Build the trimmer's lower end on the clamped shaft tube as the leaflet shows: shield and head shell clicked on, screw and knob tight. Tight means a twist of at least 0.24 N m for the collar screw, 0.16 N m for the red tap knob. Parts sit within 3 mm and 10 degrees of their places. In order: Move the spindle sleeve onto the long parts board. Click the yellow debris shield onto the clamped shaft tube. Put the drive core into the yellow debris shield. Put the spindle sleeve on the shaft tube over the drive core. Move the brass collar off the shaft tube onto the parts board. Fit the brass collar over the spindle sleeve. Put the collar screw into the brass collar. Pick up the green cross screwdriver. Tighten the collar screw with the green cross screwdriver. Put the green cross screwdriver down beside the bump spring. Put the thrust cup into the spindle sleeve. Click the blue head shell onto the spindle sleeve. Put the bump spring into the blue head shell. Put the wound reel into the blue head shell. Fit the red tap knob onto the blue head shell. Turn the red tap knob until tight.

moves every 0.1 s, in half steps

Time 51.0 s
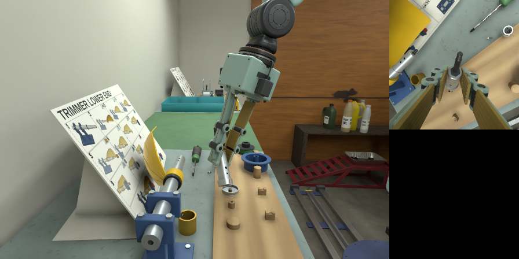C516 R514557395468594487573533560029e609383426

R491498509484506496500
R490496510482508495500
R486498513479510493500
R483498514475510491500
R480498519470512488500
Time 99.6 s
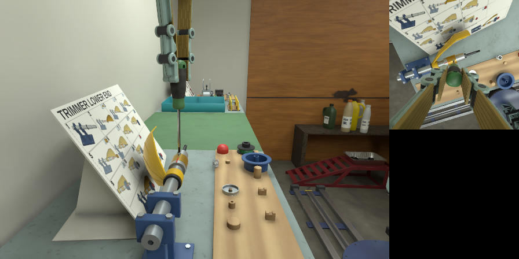C516 R489503380499600500558500582031e598396419

R501504498500546500500
R500504500501532498500
R503504499500526500500
R501504498500526500500
R500504500501526498500
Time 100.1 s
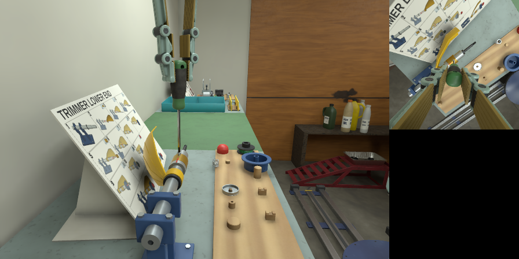C516 R489503380500600500580500560031e599396419

R500504500501526498500
R502504501500526500500
R503504499500526500500
R500504500501524498500
R498504499501524498500
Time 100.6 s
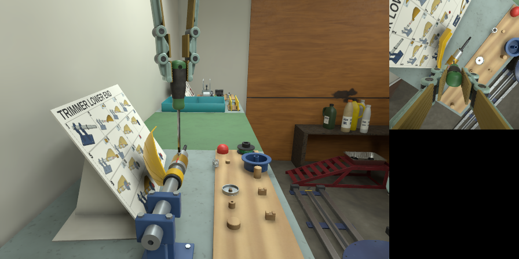C516 R489503380500600500591500541031e599396419

R500504500500526500500
R503504499500526500500
R501504498500526500500
R501504498501528498500
R500504500500542500500
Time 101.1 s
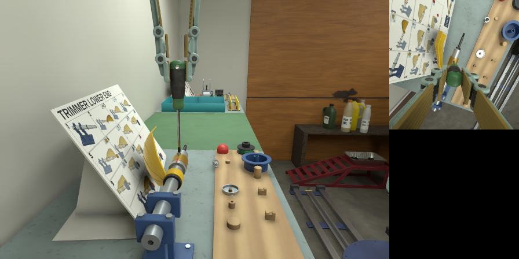C516 R489503380500600500599500515031e598396418

R500504500500562500500
R500504500500576500500
R498504499500578500500
R500504500500578500500
R500504500500578500500
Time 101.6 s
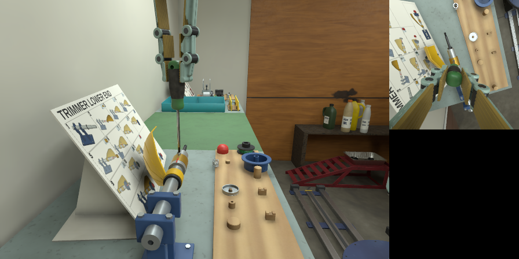C516 R489503380500600500582500442031e598397418

R501504498500578500500
R501504498500568500500
R498504499500538500500
hold
R500504500
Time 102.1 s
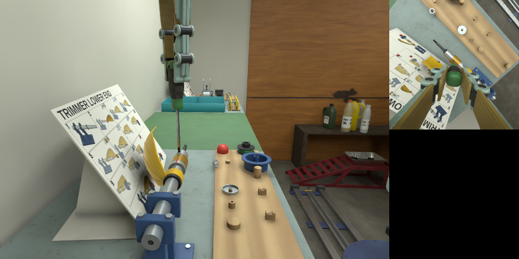C516 R489503380500600500553500415031e598397418

R501504498500500500500
hold
hold
R500496500
R500488500500492500500
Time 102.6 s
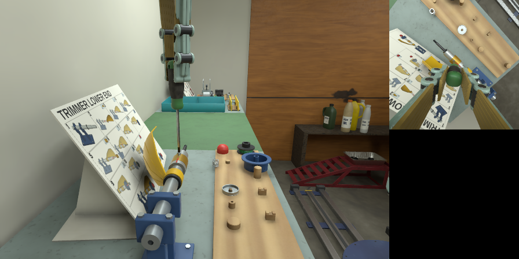C516 R489503380500600500553500415031e598397418

R502488501500464500500
R502494501500436500500
R500500500500424500500
R500500500500422500500
R500500500500420500500
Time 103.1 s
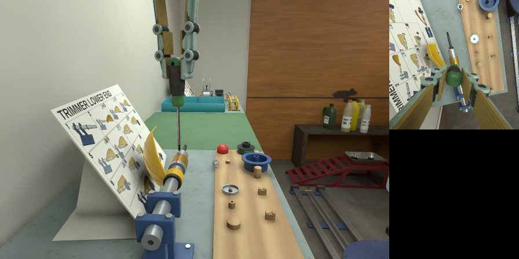C516 R489501380500600500593500464031e599396418

R500500500500420500500
R500500500500422500500
R499498502500422500500
R499498502500420500500
R500500500501420498500
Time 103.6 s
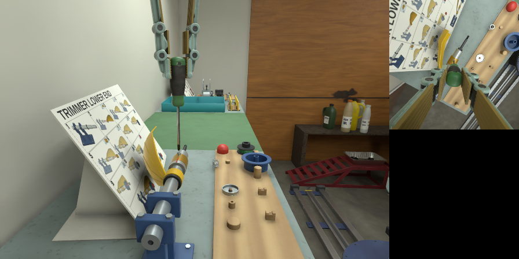C516 R489501380500600500592500540031e599396419

R500500500501422498500
R500500500500422500500
R499500502500422500500
R499498502500422500500
R498500499500420500500
